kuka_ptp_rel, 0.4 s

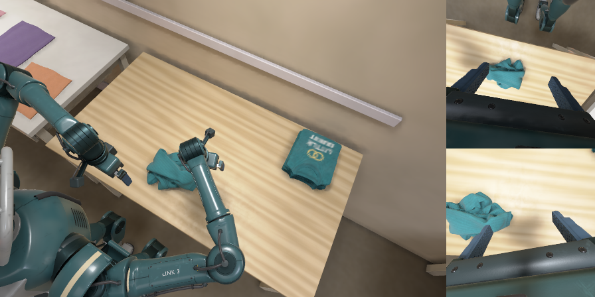R joints 103 55 -95 108 -94 85 36, 491 -250 1015, 26 -2 -96, 28 -95 9, 110. L joints 120 8 -84 106 -59 91 -80, 285 -45 1115, 0 0 -100, 0 100 0, 110. Torso joints 379. Base. Camera 192 -465 1844, 41 21 -89, 51 -86 3

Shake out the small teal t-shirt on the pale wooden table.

R: PTP_REL {A1 -1.41, A2 -2.31, A3 0.44, A4 1.76, A5 -0.84, A6 -0.21, A7 18.40}
